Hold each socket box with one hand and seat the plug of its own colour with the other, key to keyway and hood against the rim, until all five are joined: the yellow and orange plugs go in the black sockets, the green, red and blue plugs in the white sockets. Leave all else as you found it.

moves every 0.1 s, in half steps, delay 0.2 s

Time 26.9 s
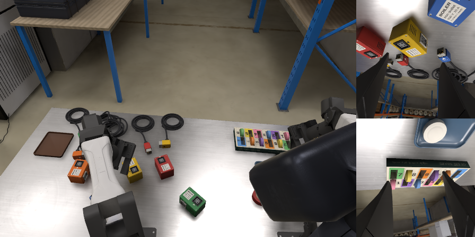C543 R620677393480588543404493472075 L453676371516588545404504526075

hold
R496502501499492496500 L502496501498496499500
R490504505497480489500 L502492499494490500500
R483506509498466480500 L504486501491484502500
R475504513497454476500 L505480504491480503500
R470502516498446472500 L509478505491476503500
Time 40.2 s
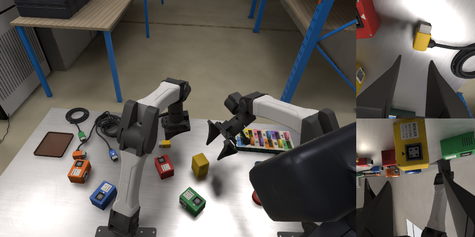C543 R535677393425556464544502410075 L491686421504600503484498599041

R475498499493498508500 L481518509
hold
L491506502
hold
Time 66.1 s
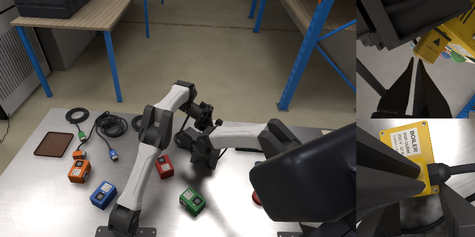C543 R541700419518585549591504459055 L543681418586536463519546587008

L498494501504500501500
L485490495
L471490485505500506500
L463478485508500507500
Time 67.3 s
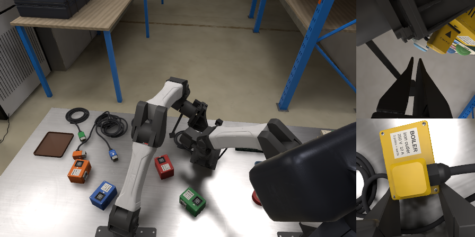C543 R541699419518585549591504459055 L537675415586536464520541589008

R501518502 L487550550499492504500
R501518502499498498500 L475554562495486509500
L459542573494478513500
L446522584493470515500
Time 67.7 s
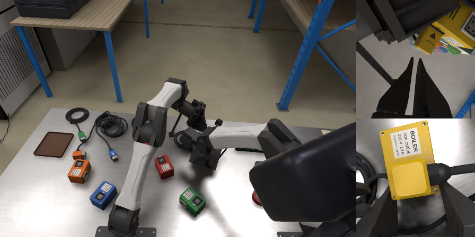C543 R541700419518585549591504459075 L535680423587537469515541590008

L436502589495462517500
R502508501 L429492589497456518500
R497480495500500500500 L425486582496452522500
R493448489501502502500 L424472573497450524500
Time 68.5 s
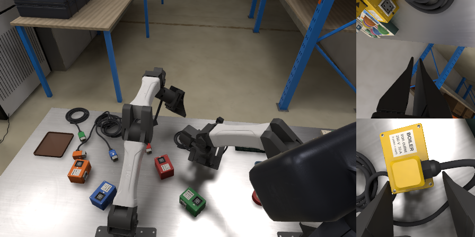C543 R540691416518586548590506456075 L511680451579560513453545576015

R474456488506540537500 L456486516498448527500
R472466488505544539500 L458494508498448527500
R471478485503544540500 L451500504498448527500
R470490483501544540500 L451498502498448527500
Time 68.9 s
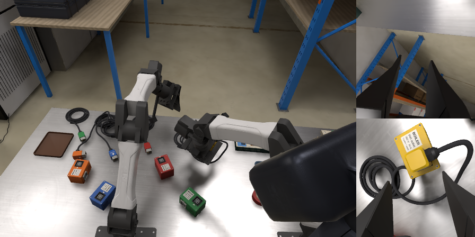C543 R536681414510586549572528436075 L502678455557573537423534553041

R469500478497546537500 L444496506501448525500
R467502478495546538500 L433494509501446523500
R465502477495546538500 L426496511499444523500
R464502475495546538500 L423496514498444522500
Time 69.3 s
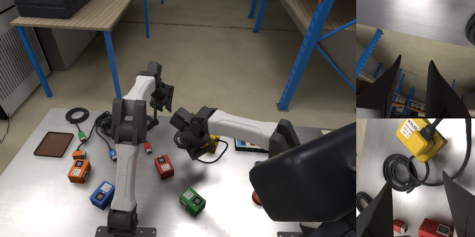C543 R530678412501587549538545419075 L489681456527583549404520520041

R460506473495546538500 L421494514500448521500
R458508473492544539500 L424494517501454517500
R453512476490546541500 L438500513500464515500
R449514476490546541500 L456506508497474510500
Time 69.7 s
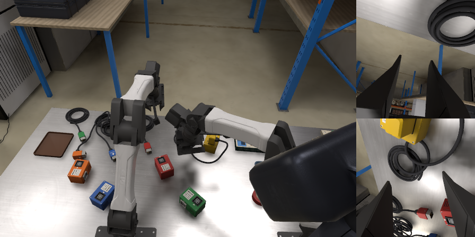C543 R524678408493587548498548412075 L476681459498584554401506487041

R444518477489546538500 L476512503
R444518477489542536500 L487514500495492503500
R461516484493526525500
hold
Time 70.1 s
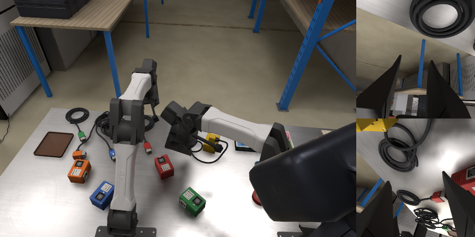C543 R514679404484587547458537417075 L471680460490584553403503477041

R487510494
hold
R489510495497500503500
R483508493496506507500 L492504500499498502500
R473508492496512513500 L492500498502496501500
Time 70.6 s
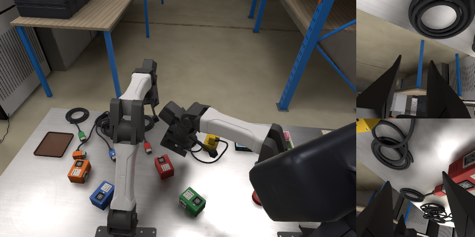C543 R513679404483587547453535419075 L471680460489584553403502476041

R466512490494520519500 L493500496
R458516485491524524500 L492496491
R452520486488526526500
R450520485488526526500 L493482496506496502500
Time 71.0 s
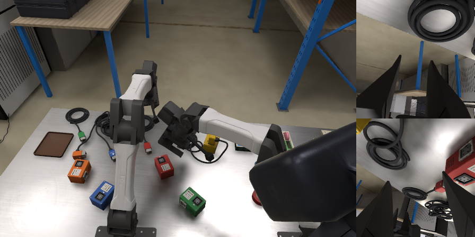C543 R509680402479586546440526424075 L471682459489585552403502476041

R450518485488528526500
R453518484488528526500 L490480497
R450518485488528526500 L494482498
R450518485486526525500 L495484496506496502500
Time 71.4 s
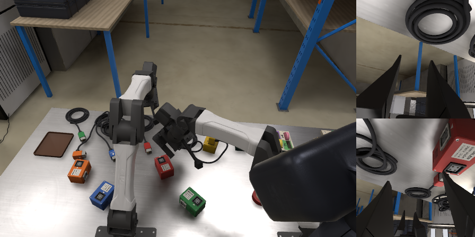C543 R501683399475586545423510437075 L471682458488585552403502475041

R450518485486526525500 L492484498
R452516486486526525500 L492482498
R457514485487524521500 L494482498506496500500
R460514486488520519500 L498482499506496500500
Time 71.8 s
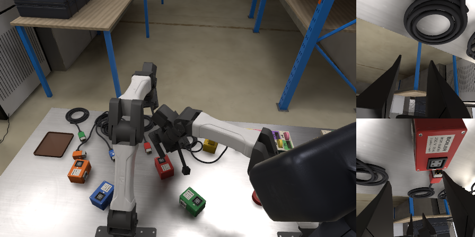C543 R494685397469585543412493452075 L470682457488585552403501475041

R464514489489516516500
R471512491492512512500 L493482502
hold
R487514494
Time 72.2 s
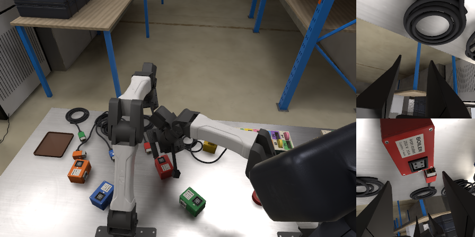C543 R489685396466584542408480465075 L470682457487585552403502474041

hold
hold
R491528495496500501500
R492544498
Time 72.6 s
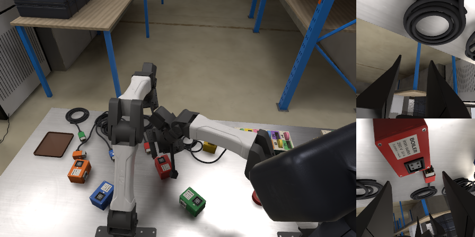C543 R489686396466584542408480465075 L470682457488585552403502474041

R494558500494500498500
R496562501
R494554505
R496548505496502499500
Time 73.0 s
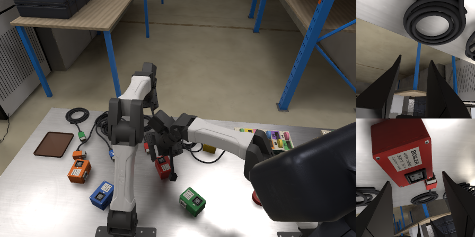C543 R488692397466585541408480465075 L470682457487585552403502474041

R498542506
R499538504
hold
hold
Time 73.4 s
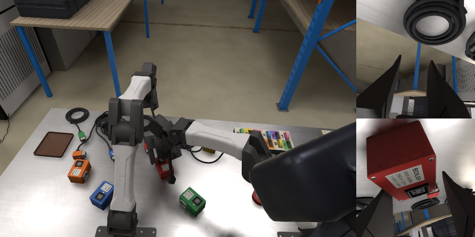C543 R487697397466585541408480466075 L470682457488585552403502474041

hold
R501522502496500499460
R501522502496502499460
R501520502496502499460
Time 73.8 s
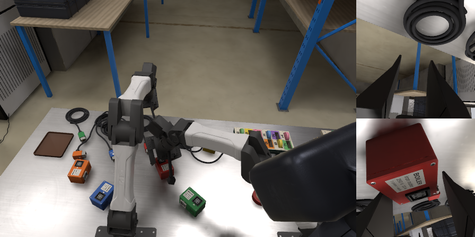C543 R487697397467585541408480466062 L470682457487585552403502474041

R502526499494500498490
R506530495494500498490
R506530495495500496490
R506532495493500496490
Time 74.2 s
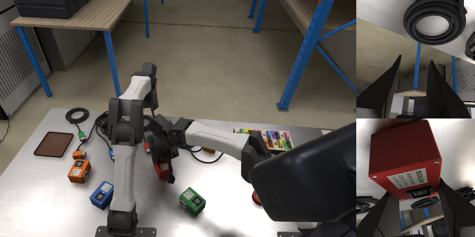C543 R487696398466584542408480466055 L470682457487585552403502474041

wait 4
R498492506496502505500 L485460500506500495500
R489456516498502514500 L471436498504502487500
R480428525498504529500 L457410491504502480500
R470406537498504543500 L445392488507502477500
